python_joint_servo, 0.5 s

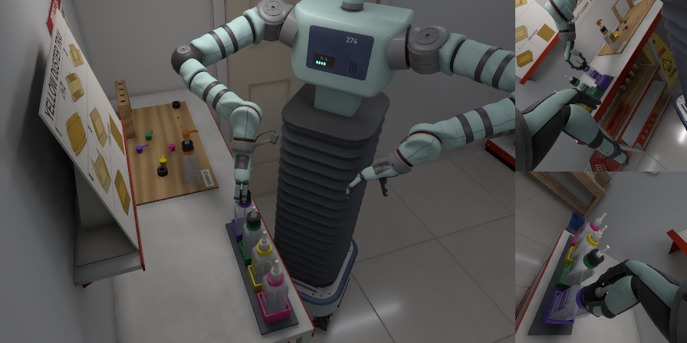R joints 66 46 -77 105 61 -72 87, 486 -84 171, 0 0 -100, 95 30 0, 29, tips 12 19 105, 18 61 106, 3 60 105. L joints 65 85 -91 131 78 -30 14, 337 210 182, 0 0 -100, -50 87 0, 81, tips 13 10 103, 18 -89 104, 3 -90 105. Torso joints 402. Base. Camera 1122 280 879, -68 -35 -65, -47 89 1
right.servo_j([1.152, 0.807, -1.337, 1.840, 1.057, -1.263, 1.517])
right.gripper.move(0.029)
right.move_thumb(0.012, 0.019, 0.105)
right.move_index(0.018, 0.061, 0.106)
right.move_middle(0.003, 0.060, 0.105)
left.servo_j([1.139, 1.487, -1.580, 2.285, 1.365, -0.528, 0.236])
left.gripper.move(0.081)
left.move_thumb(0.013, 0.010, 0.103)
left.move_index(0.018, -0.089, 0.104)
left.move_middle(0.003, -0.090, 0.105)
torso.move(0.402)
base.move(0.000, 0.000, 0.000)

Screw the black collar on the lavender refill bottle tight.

right.servo_j([1.198, 0.548, -1.325, 1.685, 1.396, -2.113, 2.672])
right.gripper.move(0.015)
right.move_thumb(0.014, 0.022, 0.104)
right.move_index(0.017, 0.057, 0.105)
right.move_middle(0.003, 0.061, 0.105)
left.servo_j([1.139, 1.487, -1.579, 2.286, 1.363, -0.528, 0.239])
